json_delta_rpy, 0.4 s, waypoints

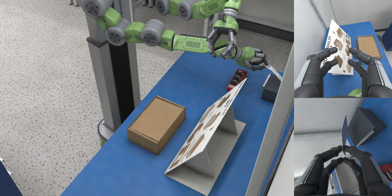R 722 228 178, 52 71 -47, -28 -38 -88, 0, tips 18 -6 146, 18 6 146, -18 6 147, -18 -6 146. L 653 -58 361, 28 -75 -60, -96 -21 -19, 28, tips 19 22 147, 18 -22 147, -18 -22 147, -18 22 147. Base. Camera 1218 -983 1180, -52 48 -71, 71 70 -5

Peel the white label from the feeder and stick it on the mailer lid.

{"right": {"position": {"x": -59.6, "y": 6.0, "z": -3.0}, "rotation": {"roll": 1.3, "pitch": -0.2, "yaw": 11.9}, "thumb": {"thumb_x": 0.0, "thumb_y": 5.4, "thumb_z": -2.4}, "index": {"index_x": 0.0, "index_y": -6.4, "index_z": -2.7}, "middle": {"middle_x": 0.0, "middle_y": -9.5, "middle_z": -4.3}, "ring": {"ring_x": 0.0, "ring_y": 9.1, "ring_z": -4.1}}, "left": {"position": {"x": -0.2, "y": 0.1, "z": 0.2}, "rotation": {"roll": 0.1, "pitch": 0.0, "yaw": 0.0}, "thumb": {"thumb_x": 0.1, "thumb_y": -0.4, "thumb_z": 0.2}, "index": {"index_x": 0.0, "index_y": -0.4, "index_z": 0.5}, "middle": {"middle_x": 0.0, "middle_y": -0.7, "middle_z": 0.2}, "ring": {"ring_x": 0.0, "ring_y": 0.2, "ring_z": 0.5}}}
